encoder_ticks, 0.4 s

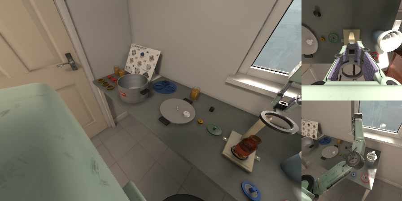R joints 48 117 -80 68 -68 108 26, 782 -94 276, 0 0 -100, 0 -100 0, 25. Torso joints 608. Base. Camera 217 59 547, 55 53 -65, 69 -72 0
2594,3380,1140,2822,1278,3282,2348,25,608,0,0,2048

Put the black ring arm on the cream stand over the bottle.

2603,3366,1136,2847,1274,3266,2357,9,608,0,0,2048
